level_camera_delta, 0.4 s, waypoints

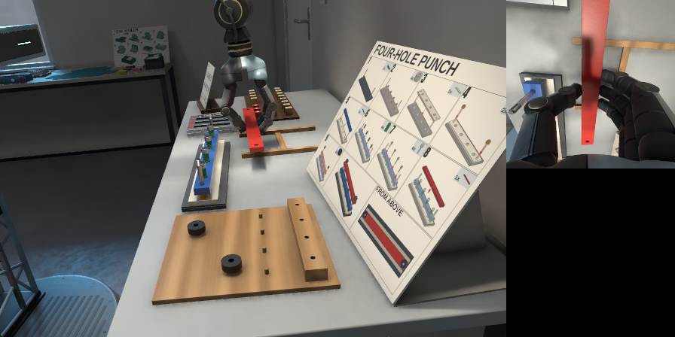R -27 297 972, 7 100 1, 100 -7 7, 26, tips 0 -26 175, 30 23 178, 0 24 178, -30 23 178. Base. Camera 360, -3 40 91, 100 8 0

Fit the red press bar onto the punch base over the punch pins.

R451422416500502505485t500523490i500486495m500488496r500487496 B500500500
